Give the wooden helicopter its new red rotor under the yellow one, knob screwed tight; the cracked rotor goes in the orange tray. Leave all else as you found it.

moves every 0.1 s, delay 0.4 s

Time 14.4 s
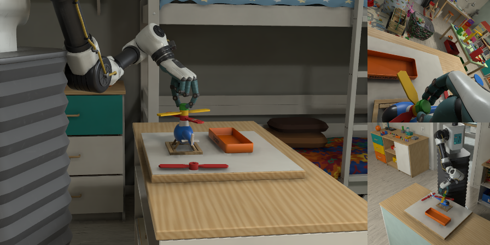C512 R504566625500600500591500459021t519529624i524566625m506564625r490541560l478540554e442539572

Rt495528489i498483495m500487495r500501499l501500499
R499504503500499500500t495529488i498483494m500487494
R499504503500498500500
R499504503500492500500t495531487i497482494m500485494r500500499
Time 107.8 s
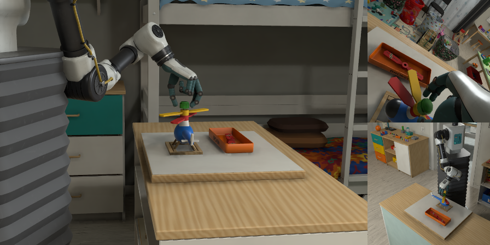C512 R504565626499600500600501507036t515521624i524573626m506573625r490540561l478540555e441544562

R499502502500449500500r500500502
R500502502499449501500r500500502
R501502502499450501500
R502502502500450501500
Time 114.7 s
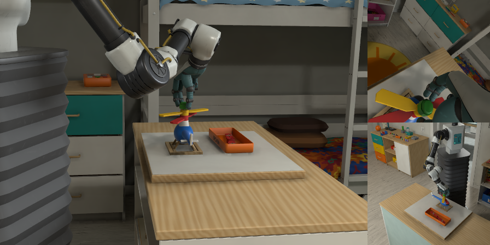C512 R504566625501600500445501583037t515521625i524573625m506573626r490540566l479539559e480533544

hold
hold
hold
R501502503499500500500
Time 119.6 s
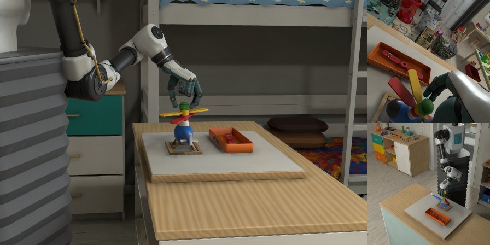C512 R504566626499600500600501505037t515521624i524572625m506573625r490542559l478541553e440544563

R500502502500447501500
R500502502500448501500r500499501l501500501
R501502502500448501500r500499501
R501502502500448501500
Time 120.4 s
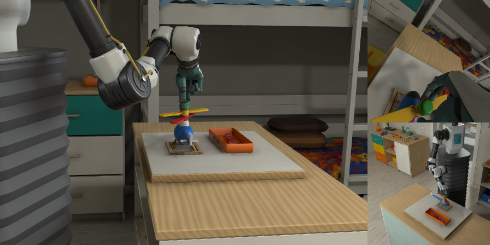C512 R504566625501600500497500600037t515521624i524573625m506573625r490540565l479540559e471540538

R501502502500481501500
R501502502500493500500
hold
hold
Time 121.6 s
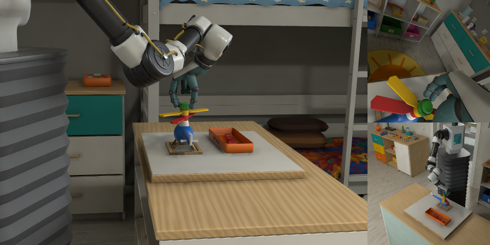C512 R504566626500600501420500560037t515521624i524573625m506573625r490540566l479539560e481530553

R501502502
Rt500505500i500496500m500495500
Rt500504500i500494500m500495500
Rt501504499i500496499m500498499
Rt502515496i499492498m500493497r500500498l500501498
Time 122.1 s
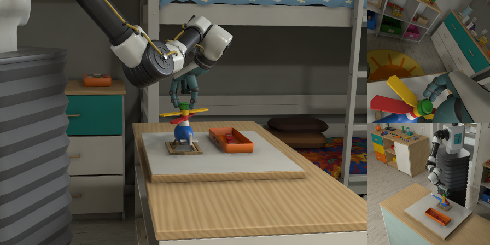C512 R504566626500600501420500560033t515523624i524571626m506571625r490540566l479539560e481530553

Rt503525491i498487496m499488495r500500497l501500497
Rt503525491i498487496r500500497l501501497
R501501502500507500500t502524492i498487496m500488496r500500497l501501497
R501501502500520500500t502522493m500489496r500500497
R501502502500534500500t502520494i498488497m500490497r500500497l500500498
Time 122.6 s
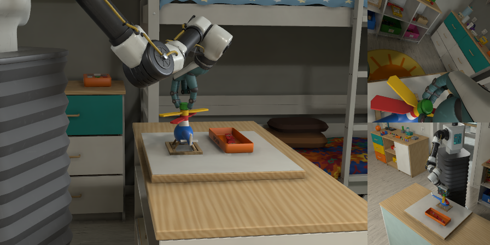C512 R504566626500600500420500561024t515528624i524567625m506566625r490540566l478539559e481530553

R500502502500544500500t502517495i499491498m500492497r500500497l500500498
R499502502500550500500t502514496i499492498m500493498l500500498
R499503503500552500500t501511497i499493498m500494498r500501497l500501498
R499502504500553499500t501509498i499494499m500495499l500501498
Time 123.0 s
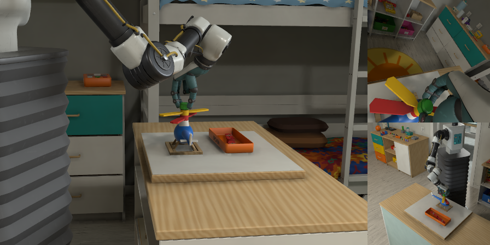C512 R505566625500600500429500570022t515529624i524566625m506565625r490540562l479540556e481531549

R500502503499551499500t501508498m500496498
R500502503500551499500t501508498i499495499r499501499l500501499
R500502503500552499500t501507499i499496499m500497499l500501499
R500502502499553500500t501507499i499497499r500501499
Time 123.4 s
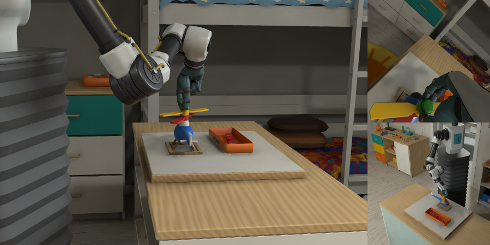C512 R504566625499600500491500600022t515529624i524566625m506566625r490540559l479540553e474539537

R500502503499553500500t502507498r500501499
R500503503499553499500
R500503503499553499500t502506498m500497499r500501500
R500502503499553500500t502508498i499496499l500499501
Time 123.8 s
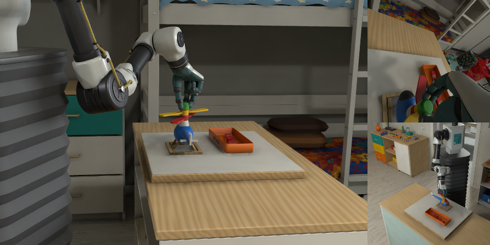C512 R504567626500600501562500579023t514528624i524566626m506566625r490542557l478542551e453546544

R500502503499553501500t503513497i499494498m500495498
R500502503499549501500t503515496i499493498m500493498
R500502503498542500500t503515496l501501499
R500502503498529500500t503516496i499492498
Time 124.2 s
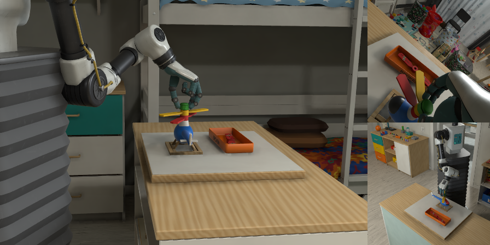C512 R504567626500600501599500513024t514527624i524566625m506566625r490543556l478542551e441544560

R499502502499514501500t503515496
R499502502
Rt503513497i499493498
Rt503512497
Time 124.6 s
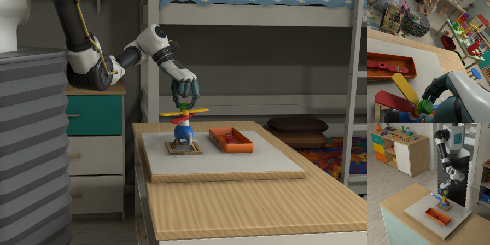C512 R504567626501600501584500445023t514528624i524566625m506566625r490543556l478541551e443537575

Rt502507499i499496499m500497499
R500501503500499500500t500501500i500499500m500499500
R500501503500493500500t500498500i500502500m500502500
R500502502500483500500t500497500i500504500m500504500
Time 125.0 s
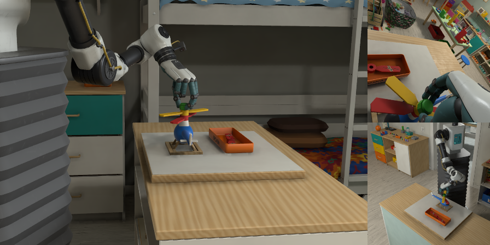C512 R504567626500600500576500436022t514528624i524566625m506566625r490543556l478542551e445535578

R500502502500471500500t500494500i500507500m500507500r500499502l500499501
R499502502500459500500i500505500m500506500r500498503l500498504
R499502501500453500500m500503500r500497504l501497504
R500502500500451500500r500499506l500498505
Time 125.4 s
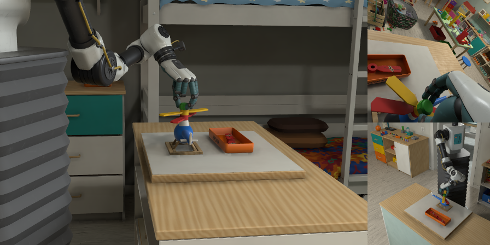C512 R504567626500600500579500439025t514526624i524567626m506566626r490543556l478542551e444535577

R500502501500450499500t501500500l500500503
R499502502500450499500r500500504l500500503
R499502502500451500500
R500502502500451500500r500500502l500500502
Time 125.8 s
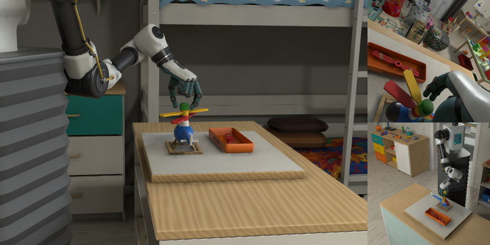C512 R504567626499600500599501489037t514521624i524573625m506574626r490541559l478540554e440542566

R500502502500451500500l501500502
R500502502499451500500
R500502501499455501500
R501502502500462501500
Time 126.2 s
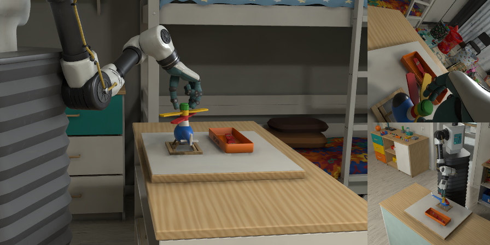C512 R504567626500600500581500559037t515521624i524573625m506573626r490540565l478539558e446547550

R501502502500474501500
R501502502500488501500
hold
hold
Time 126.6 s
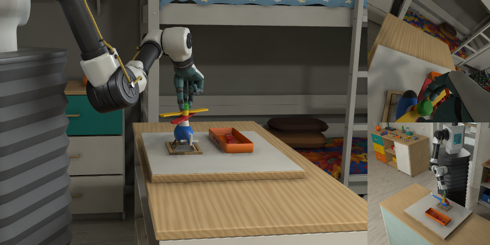C512 R504567625501600500523500597037t515521624i524573625m506573626r490541566l479539560e464543539

hold
hold
hold
R501503502
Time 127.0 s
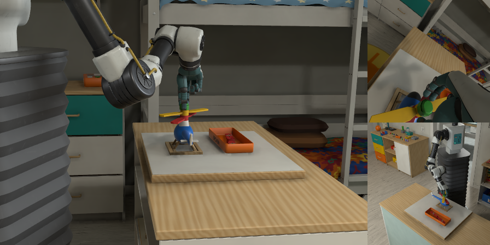C512 R504566626500600500499500600037t515521624i524573625m506573626r490541566l479539560e471540537

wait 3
R500501502t500505500i500495500m500494500
hold
Rt500505500i500495500m500494500
R501502502t500504500i500495500m500494500
Rt500504500i500495500m500499499
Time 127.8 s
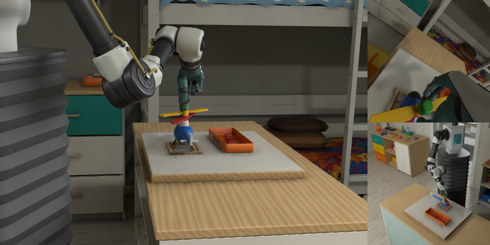C512 R504567625500600500500500600037t515521624i524573625m506573626r490541566l479539560e472540537

Rt500501500i499499500m500498499
Rt501515496i498494498m499492497r500500499l500500499
Rt502527490i498487495m499486494r500500497l500500497
R500502502500506500500t502524491i499488496m499487495
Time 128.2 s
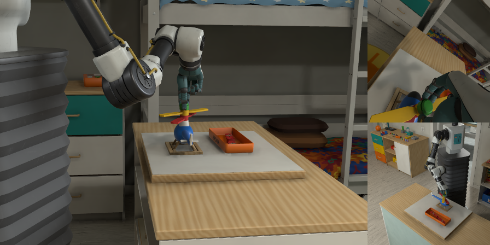C512 R504567625500600500500500600026t515526624i524567626m506567626r490541566l479539560e472540537

R500502502500518500500t502523492i499488496r500500497l501500497
R500502502500531499500t502521493i498488497m500488496r500500497l501501497
R500502503500543499500i498489497
R500502503499550500500t502522493i497488497r500500497l500500498
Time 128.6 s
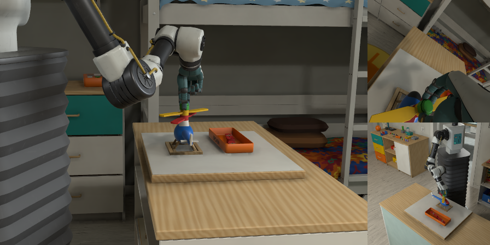C512 R504567625500600500500500600021t515529624i524565625m506565625r490541564l479539558e472540537

R500502502499552500500t503523492m500487495l500500498
R500502502499552499500t503524492i498487496r500500497l500500498
R500502502499550499500t503522492i498488496m500488495l500501498
R500502502499543499500t502521493i498489496m500489496r499501498
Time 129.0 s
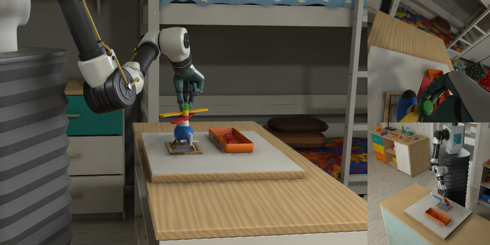C512 R504567625499600500548500588021t515529624i524565625m506565625r490541561l479540555e460545540

R500502502499531499500t502519494i498490497l500501499
R500502502499520500500t502517495i499492498m499491497
R500501502500514500500t502513496i499494498m499493497r500501499l500501499
R500502502500512500500
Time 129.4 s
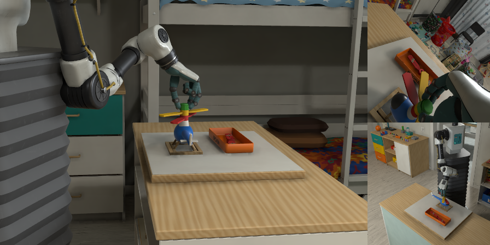C512 R504567626499600500595501533021t515529624i524565625m506565625r491540558l479540552e443546554

R499502502499511500500m500493498r500501499
R500501502499511500500t503517495i498492498m500492497r500501499
R500502502500512500500t504522493i498490497m500489496
R500502502500512500500t505525491i498488496m500487495
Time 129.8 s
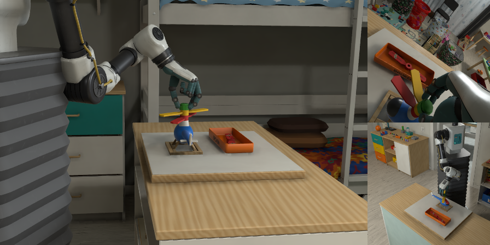C512 R504567626500600500600500504022t514528624i524565625m506565625r490542557l478542551e440544562

R500501502500511500500t506528490i498487496m500486494
R500501502500511500500t506527490
R500501502500512500500
R500502502500512500500t507525491i498489496m499487495
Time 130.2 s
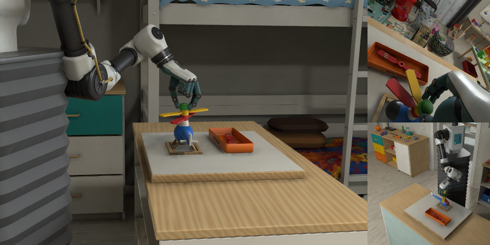C512 R504567626500600500599500487022t513528624i524564625m506565625r490543556l478542551e440542565

R500502502500512500500t508523493i498490497
R500501502499512500500t508521493i498491497m499488496
R500502502499512500500t509520494m499489496
R500502502500512500500t509519494i498492497
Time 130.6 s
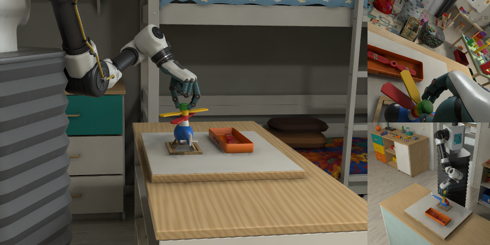C512 R504567626500600500596500471021t512529624i524563625m507565625r490543556l478542551e441541569

R499502502500512500500t509518495i498493498m499490496
R500502502500509501500t510518495
R500502502500505501500
Rt510519495i497492498
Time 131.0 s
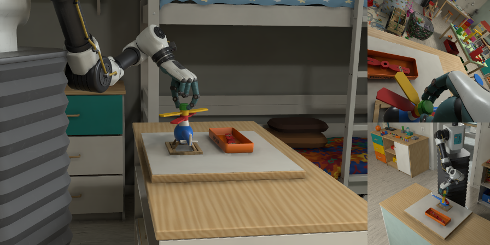C512 R504567626500600500589500455021t512528624i525563625m507566626r490543556l478542551e442538573

hold
Rt510520494i498491497m499489496
hold
hold
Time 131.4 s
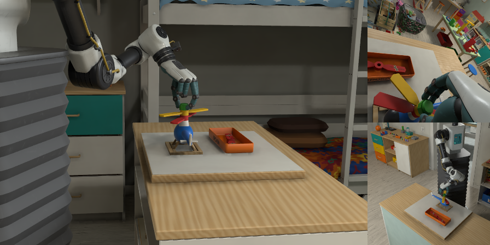C512 R504567626500600500584500446022t513528624i525564625m506566626r490543556l478542551e443537575

R499501502
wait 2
R499501502500503500500
R499501503500505500500
Rt510519494i497491497m500490496
R500502502500502500500
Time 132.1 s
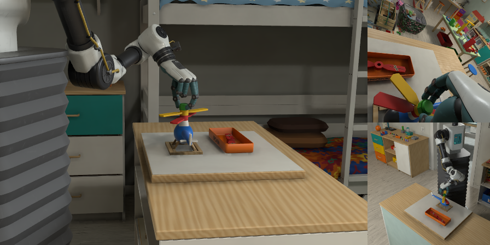C512 R504567626500600500584500446021t514528624i525564625m506565626r490543556l478542551e443537575

hold
R500501502t511520493
hold
hold
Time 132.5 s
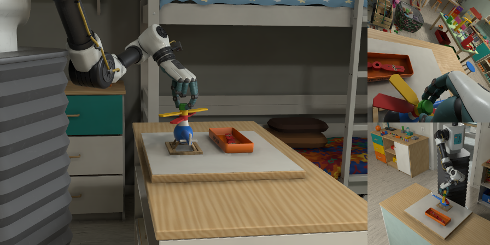C512 R504567626500600500582501443022t514528624i524564625m506566626r490543556l478542551e443536576

Rt511522493i498490497m499489496
Ri498489497m499488496
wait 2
Rt506511497i498495498m500494498
Rt500501500i500500499m500500499
Rt500498500i500502500m500502500
Rt500496500i500504500m500504500
Rt501490500i500510501m500510500r500499502l500499501
Rt501479500i501524500m500521500r500498506l501497503
Rt501476500i499527499m501524499r500499505l501498505
Ri499518499m501516499r500499503
Ri499506500r500500502l500500502
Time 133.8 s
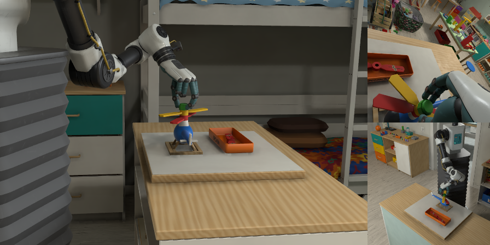C512 R504567626500600500582501443027t513526624i525567625m505568626r490543556l478542551e444536576

Rr500500502l500500503
Rr500500502
Rr500500502l500500503
R500496502r500500502
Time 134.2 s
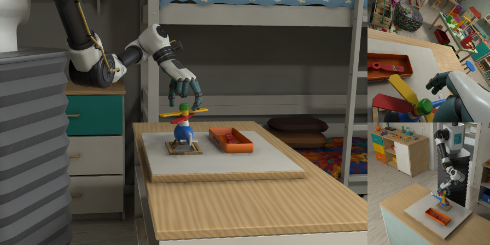C512 R504567626500600500582501443077t515502624i524594625m506593625r490541561l479539555e444536576

R500487502r500500502
R502475500503501497500
R506463496509500492500
R510457491515500488500r500500501
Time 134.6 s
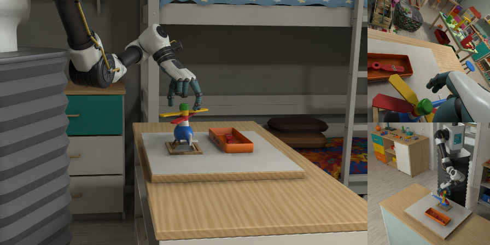C512 R504567626500600500582501443080t515499624i524595626m506594625r490541564l479539558e444536576

R513455488519500485500
R513461488519501485500
R510472492514501488500
R506484497508501493500
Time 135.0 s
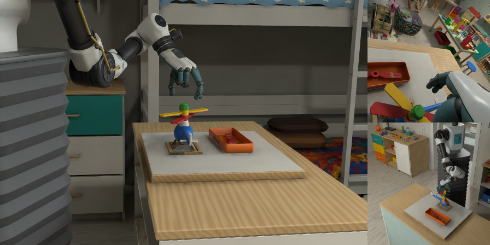C512 R505556625505600507582500442080t515499624i524594626m506594625r490541565l478539559e443536576

R502495501504500497500
R500501503501500499500
hold
hold
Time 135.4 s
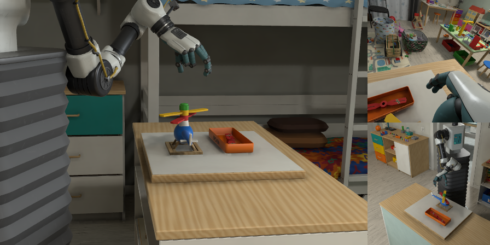C512 R511538620524592532581499442080t515499624i524594626m506594625r490541566l478539559e443541568

hold
hold
R500502501
hold
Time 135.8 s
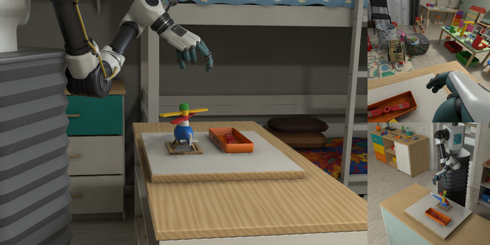C512 R512537621527590535581498442080t515499624i524594626m506594625r490541566l478539559e443541567

hold
R499502502
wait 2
R500502502
hold
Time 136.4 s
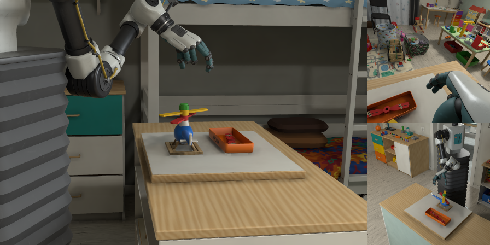C512 R512537620527590535581499442080t515499624i524594626m506594625r490541566l478539559e443541567

hold
hold
hold
hold
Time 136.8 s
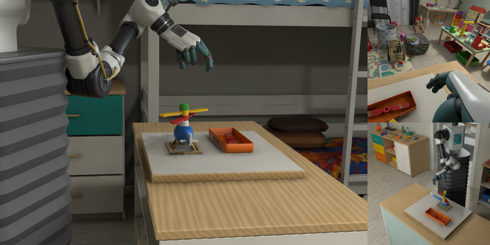C512 R512537620527590535581499442080t515499624i524594626m506594625r490541566l478539559e443541567

done
